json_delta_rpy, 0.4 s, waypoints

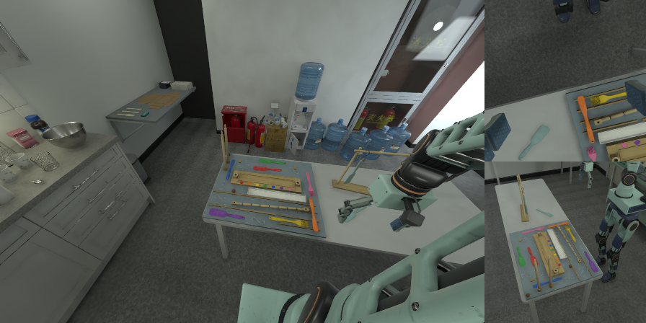R 300 -180 1130, 0 0 -100, 0 100 0, 138. Base. Camera 2 150 1599, 73 13 -67, 17 -98 0

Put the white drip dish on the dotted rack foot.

{"arm": {"position": {"x": 19.1, "y": 13.3, "z": -15.8}, "rotation": {"roll": 0.0, "pitch": 0.0, "yaw": -5.5}, "grip": 0.71}}
